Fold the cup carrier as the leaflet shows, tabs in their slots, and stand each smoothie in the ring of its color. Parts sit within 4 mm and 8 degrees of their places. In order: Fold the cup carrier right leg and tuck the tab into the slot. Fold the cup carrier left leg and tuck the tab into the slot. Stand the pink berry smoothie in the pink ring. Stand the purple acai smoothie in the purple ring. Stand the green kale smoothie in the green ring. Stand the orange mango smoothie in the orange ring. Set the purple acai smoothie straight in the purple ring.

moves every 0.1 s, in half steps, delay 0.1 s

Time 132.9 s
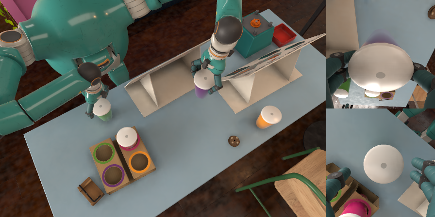C565 R431700354483598506532500595095t500443645i512556647m488555647e382634305 L529672355486599490557500418064t500542645i512460642m488461640e546618433

L434516418499478502500e480480418
L434516418500478500500e475484415
L434520418498478499500e471490414
L434518418497478500500e467492419
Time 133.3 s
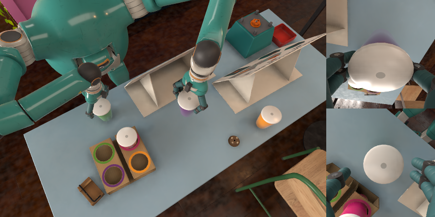C565 R431700354483598506532500595095t500443645i512556647m488555647e382635305 L516676340487599489568500427064t500542645i512460642m488461640e542615419

L432518422499480502500e461494416
L428518426500480500500
L423520430498480499500
L420520433497480500500
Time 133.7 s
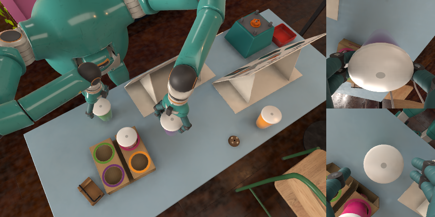C565 R431700354483598506532500595095t500443645i512556647m488555647e382634305 L501681323489599487579500439064t500542645i512460642m488461640e533614401

L421518436499482502500
L420518437500482500500
L417518438498482499500
L416518439498482499500e422508437
